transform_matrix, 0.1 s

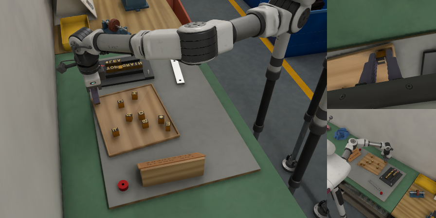R 845 -98 43, 0 -1 -100, 5 -100 1, 18. Base. Camera 822 780 772, -17 -71 -68, -96 26 -3
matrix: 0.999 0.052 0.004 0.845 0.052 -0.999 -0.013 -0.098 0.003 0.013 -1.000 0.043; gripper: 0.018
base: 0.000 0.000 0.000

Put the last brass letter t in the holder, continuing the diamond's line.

matrix: 0.999 0.052 0.004 0.845 0.053 -0.999 -0.014 -0.098 0.003 0.014 -1.000 0.049; gripper: 0.000
